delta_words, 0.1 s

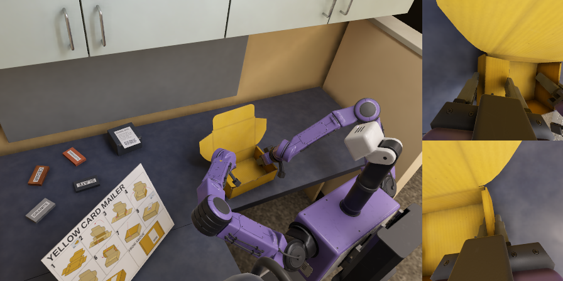R 355 1164 1051, -27 85 45, 86 0 51, 13. L 168 1121 937, 11 88 47, 87 -31 38, 59. Base. Camera 1188, 7 71 70, 99 -11 0

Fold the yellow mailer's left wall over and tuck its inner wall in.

R left 1 down 8 away 3 tipaway 2 tipleft 1 close 10 L left 8 down 16 away 3 tipaway 1 ccw 3 tipleft 9 close 24 B500500500
